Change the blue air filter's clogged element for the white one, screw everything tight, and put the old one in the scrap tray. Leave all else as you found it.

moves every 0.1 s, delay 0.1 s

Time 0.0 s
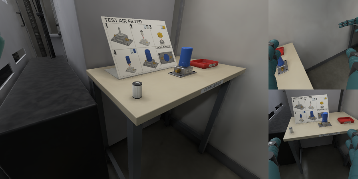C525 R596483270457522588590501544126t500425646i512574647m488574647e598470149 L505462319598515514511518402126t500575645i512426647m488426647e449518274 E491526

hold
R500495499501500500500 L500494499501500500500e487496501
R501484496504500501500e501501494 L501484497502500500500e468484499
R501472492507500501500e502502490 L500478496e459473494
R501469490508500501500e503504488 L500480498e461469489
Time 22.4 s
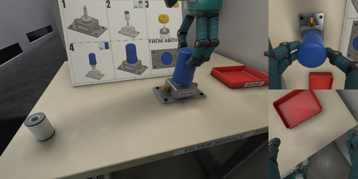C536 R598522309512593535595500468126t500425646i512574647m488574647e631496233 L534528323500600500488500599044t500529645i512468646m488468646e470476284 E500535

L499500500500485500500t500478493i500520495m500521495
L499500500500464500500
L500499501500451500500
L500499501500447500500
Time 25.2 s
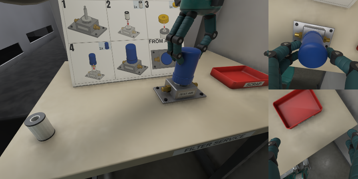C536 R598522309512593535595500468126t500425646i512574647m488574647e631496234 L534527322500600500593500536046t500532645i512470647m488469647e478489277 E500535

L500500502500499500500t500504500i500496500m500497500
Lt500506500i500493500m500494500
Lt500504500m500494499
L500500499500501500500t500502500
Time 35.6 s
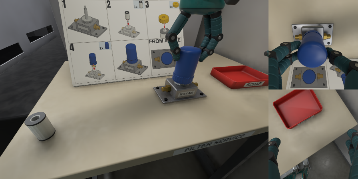C536 R598522309512593535595500468126t500425646i512574647m488574647e631496234 L534527322499600500403499475043t500530645i512469646m488470646e472480283 E500535

L500499503500446499500
L500499503501446499500e500502499
L500500504501447500500
L500499504500447500500t500475492i500516496m500517495
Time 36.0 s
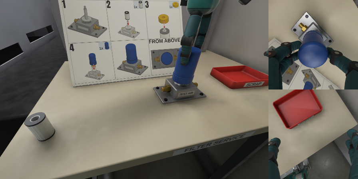C536 R598522309512593535595500468126t500425646i512574647m488574647e631496234 L534527322500600500451500413043t500531645i512471646m488471646e472482282 E500535

L499499504500446500500
L499499504501447500500
L499499503501447500500
L499499504501446500500
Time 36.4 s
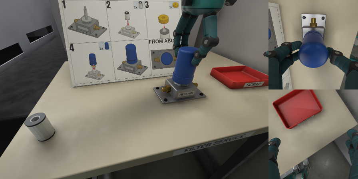C536 R598522309512593535595500468126t500425646i512574647m488574647e631496233 L534527322500600499529499404043t500532645i512471646m488471646e474484281 E500535

L499499504501446500500
L499499504501446500500e502503499
L499499504500446500500
L499499504500447500500
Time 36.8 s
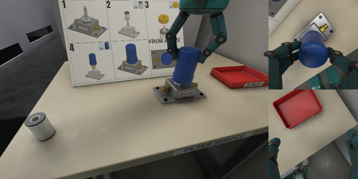C536 R598522309512593535595500468126t500425646i512574647m488574647e631496234 L534527322500600499594499466043t500531645i512471646m488471646e476487279 E500535

L499499504501447500500
L499499504501451500500t500483496i500510498m500511498
L498499504500467500500t500496499i500503499m500503499
L498500503500482501500t500502500i500499500m500499500
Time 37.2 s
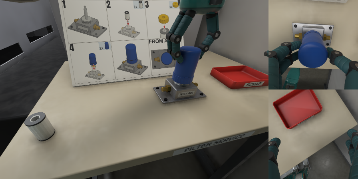C536 R598522309512593535595500468126t500425646i512574647m488574647e631496234 L534527322501600499595500532045t500531645i512470646m488470647e478489278 E500535

L498500503501492501500t500503500i500498500m500499500
Lt500503500i500497500m500498500
Lt500505500i500495500m500495500
Lt500505500i500495500m500494500
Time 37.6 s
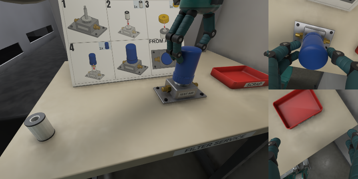C536 R598522309512593535595500468126t500425646i512574647m488574647e631496233 L534527323500600500592500539050t500535645i512468646m488467647e478489277 E500535

L501499500500502500500t500503500i500496500
L501499500500519500500m500498500
L500500500500541500500
L499500500500551500500
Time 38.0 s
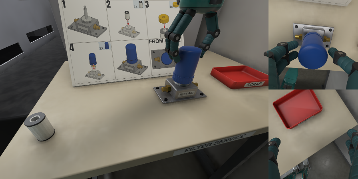C536 R598522309512593535595500468126t500425646i512574647m488574647e631496233 L534526323500600500598500519059t500539645i512463646m488463647e478488278 E500535

L500500500500554500500e493493506
L500500500500554500500
L500500500500554500500
L500500500500554500500
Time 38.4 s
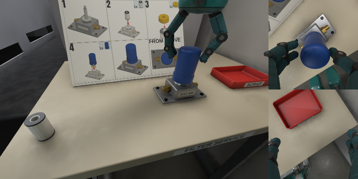C536 R598522309512593535595500468126t500425646i512574647m488574647e631496233 L534527323500600500580500441059t500539645i512463646m488463647e476486280 E500535

L500500500500554500500
L500500500500554500500
L500500500500554500500
L500500500500554500500
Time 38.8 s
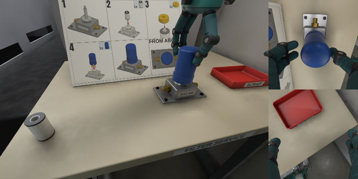C536 R598522309512593535595500468126t500425646i512574647m488574647e631496233 L534527323500600500510500401059t500539645i512463646m488463647e474484281 E500535

L500500500500554500500
L500500500500554500500e495493504
L500500500500554500500
L500499500500554500500
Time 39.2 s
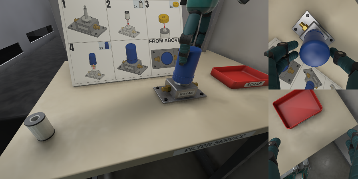C536 R598522309512593535595500468126t500425646i512574647m488574647e631496233 L534527323499600500426500432059t500539645i512463646m488463647e472481283 E500535

L500499500500554500500
L500500500500554500500
L500500500500554500500
L500500500500554500500
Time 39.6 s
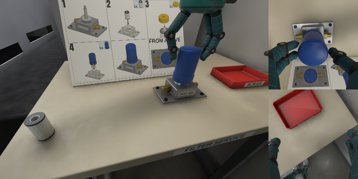C536 R598522309512593535595500468126t500425646i512574647m488574647e631496233 L534526323500600500400500499059t500539645i512463646m488463647e472479283 E500535

L500500500500554500500t500498500i500501500m500502500
L500500500500554500500t500496500i500503500m500503500
L500500500500554500500t500498500i500501500m500502500e497493502
L500500500500554500500t500495500i500505500m500505500
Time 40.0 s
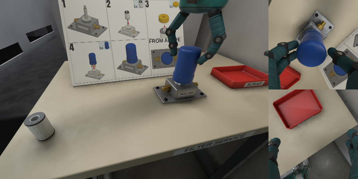C536 R598522309512593535595500468126t500425646i512574647m488574647e631496233 L534526323500600500439500579055t500536646i512465646m488464647e471476284 E500535

L500500500500553500500t500495500m500505500
L500500500500536500500t500495500i500500501m500501500
Lt500498500i500501500m500501500
L499500500500502500500t500493498i500506499m500506499
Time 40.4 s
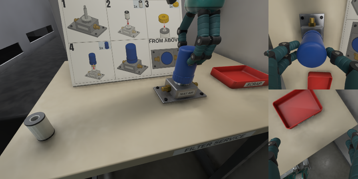C536 R598522309512593535595500468126t500425646i512574647m488574647e631496234 L534526323500600500487500599049t500532646i512466647m488466647e470475285 E500535

Lt500485496i500514497m500514497
L500500500500499500500t500477492i500519495m500520495
L500500501500481500500i500518496
L500499501500459500500t500477492i500519495m500520495
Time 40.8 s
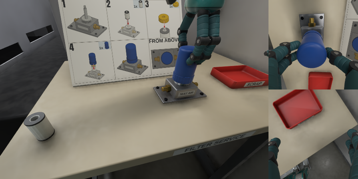C536 R598522309512593535595500468126t500425646i512574647m488574647e631496233 L534526323500600500483500599044t500529645i512468646m488468646e470475285 E500535

L500499500500449500500m500521495
L500499501500446500500t500478493
L501499501500445500500
L501499501501445500500e501501499
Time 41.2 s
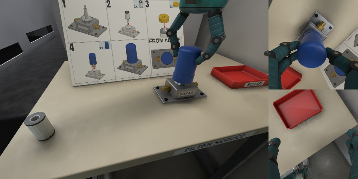C536 R598521309512593535595500468126t500425646i512574647m488574647e631496234 L534526322499600499414500550044t500529645i512468646m488468646e471478284 E500535

L501499502501445500500
L501499502500446499500
L501499503500446499500
L501499503500445500500
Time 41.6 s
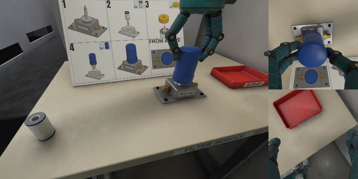C536 R598522309512593535595500468126t500425646i512574647m488574647e631496234 L534527322500600500402500481044t500530645i512469646m488469646e471479284 E500535

L501499503500444500500t500476492i500517496m500518495
L500499504501445500500
L500499504501445500500
L500499504501445499500
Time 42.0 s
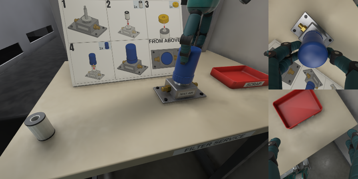C536 R598522309512593535595500468126t500425646i512574647m488574647e631496234 L534526322499600499448499415044t500531645i512470646m488470646e473482283 E500535

L499499504501445499500e501502499
L499499504500445500500e501501499
L499499504500445500500
L499498504501445500500
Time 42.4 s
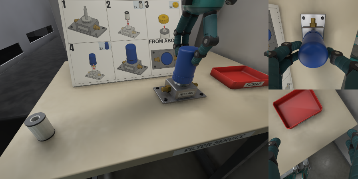C536 R598522309512593535595500468126t500425646i512574647m488574647e631496234 L534527322500600499538499407044t500531645i512471646m488471646e474484281 E500535

L499498504501445500500
L499498504501445500500
L499497504501444500500
L498497504500445500500
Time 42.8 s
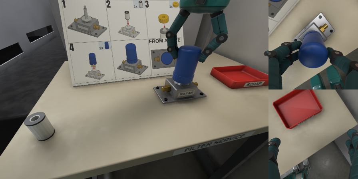C536 R598521309512593535595500468126t500425646i512574647m488574647e631496234 L534526322500600500590500456044t500531645i512471646m488470646e476486280 E500535

L498497504500445500500
L499496503501446500500e504500497
L498496503501463500500e502498499
Le501498500
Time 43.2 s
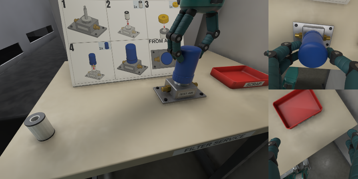C535 R598518310513593535594500466126t500425646i512574647m488574647e630492233 L535523324500600500595500531044t500531645i512470646m488470646e477485281 E500535

L500499501500497500500
hold
L501498499
L500496499
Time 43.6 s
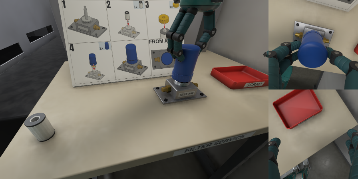C536 R598522309512593535595500468126t500425646i512574647m488574647e631496233 L534526323500600500592500539044t500531645i512470646m488470646e478488278 E500535

L500494500500501500500
L500487500500505500500
L500481500500510500500
L500476500500520500500
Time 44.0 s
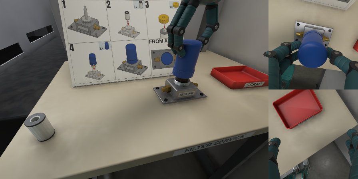C536 R598522309512593535595500468126t500425646i512574647m488574647e631496233 L534522323500600500594500533044t500531645i512470646m488470646e478487278 E500535

L500474500500530501500
L499473500500538501500
L498474499500544500500e491475510
L494481500500546500500e479474514
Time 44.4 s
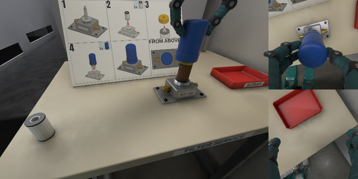C536 R598522309512593535595500468126t500425646i512574647m488574647e631496233 L534510323500600500599500485044t500531645i512470646m488470646e479479280 E500535

L486490501500547500500e471477516
L478502501500547500500e461484516
L470512500500547500500e455491515
L465521500499547500500e455503511
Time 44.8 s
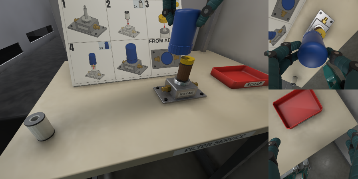C536 R598522309512593535595500468126t500425646i512574647m488574647e631496233 L525509323500600501557501418044t500531645i512470646m488470646e461468288 E500535

L464524501499547500500e458512507
L468525501499546500500e464516503
L471526501500547500500e468515501
L475526501500548500500
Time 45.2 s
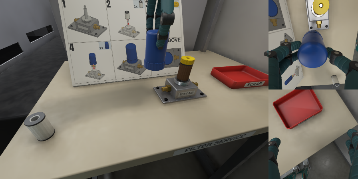C536 R598522309512593535595500468126t500425646i512574647m488574647e631496233 L512519323500600500498500400044t500531645i512470646m488470646e448473290 E500535

L479526500500547500500
L482525500500543500500
L485521501500537501500
L490515500500527501500
